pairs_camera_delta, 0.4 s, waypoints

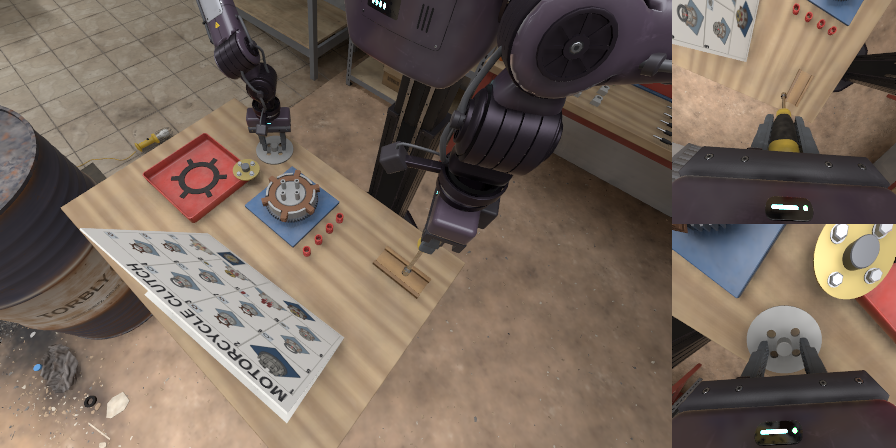R -181 -231 887, -4 48 88, -100 4 -7, 44. L 141 17 448, -3 47 88, 35 -82 45, 29. Base. Camera 1539, 4 -47 -88

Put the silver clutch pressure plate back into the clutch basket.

R: position x=+0 y=+0 z=+0 grip=-40 | L: position x=+0 y=+0 z=+0 grip=-29 | base forward=+0 left=+0 turn_left=+0.0
